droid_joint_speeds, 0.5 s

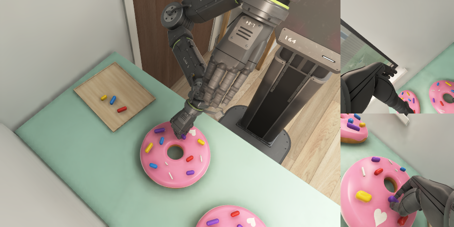R joints 32 49 -63 118 14 -77 75, 462 -187 862, 1 0 -100, 99 -17 1, 2, tips 14 29 104, 13 48 105, 5 37 52, -9 36 47, -18 35 43. L joints 147 -4 -120 72 120 -69 65, 514 -89 1325, 0 0 -100, -100 0 0, 81, tips 13 10 103, 18 -89 104, 3 -90 105, -11 -90 102, -24 -88 86. Torso joints 785. Base. Camera 783 14 1683, -38 -31 -87, -63 77 1

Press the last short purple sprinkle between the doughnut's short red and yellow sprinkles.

[0.10, 0.03, -0.03, 0.11, 0.06, -0.16, 0.13, 0.92, -0.004, -0.040, 0.013, -0.007, 0.040, 0.015, 0.000, 0.000, 0.000, 0.000, 0.000, 0.000, 0.000, 0.000, 0.000, 0.02, 0.01, 0.00, 0.03, 0.00, 0.00, 0.01, 0.00, 0.000, 0.000, 0.000, 0.000, 0.000, 0.000, 0.000, 0.000, 0.000, 0.000, 0.000, 0.000, 0.000, 0.000, 0.000, 0.000, 0.000, 0.000, 0.000]
